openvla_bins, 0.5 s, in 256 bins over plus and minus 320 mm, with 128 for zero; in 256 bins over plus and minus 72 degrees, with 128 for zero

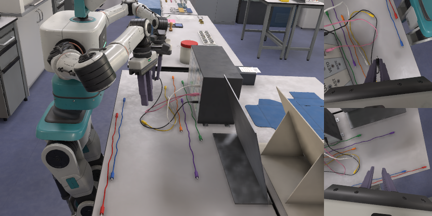R -54 -29 1122, 7 90 44, -39 43 -82, 30. L -32 -154 1537, -9 95 29, -98 -13 13, 11. Base. Camera 1593, 5 -87 -48

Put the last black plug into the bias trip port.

128 128 128 128 128 128 59 146 115 145 131 78 99 1 128 128 128
